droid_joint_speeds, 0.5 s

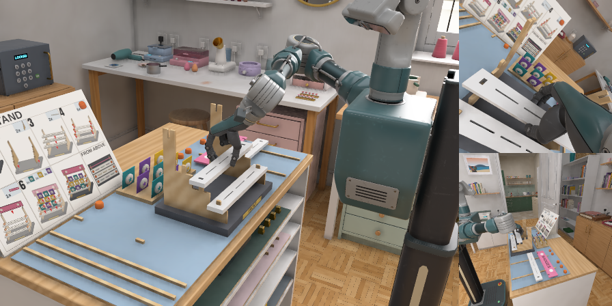R joints 105 31 -98 131 65 -90 101, 428 -1 139, -1 -3 -100, 100 0 -1, 38, tips 15 21 124, 24 74 125, 6 74 125, -10 42 56, -22 42 51. Torso joints 621. Base. Camera -57 938 624, 41 -82 -40, -89 -46 4

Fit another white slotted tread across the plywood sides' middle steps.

[-0.04, 0.01, -0.02, 0.02, -0.06, 0.02, 0.03, 0.76, 0.000, 0.000, 0.000, 0.000, 0.000, 0.000, 0.000, 0.000, 0.000, 0.000, 0.000, 0.000, 0.000, 0.000, 0.000, 0.000, 0.000, 0.000, 0.000]
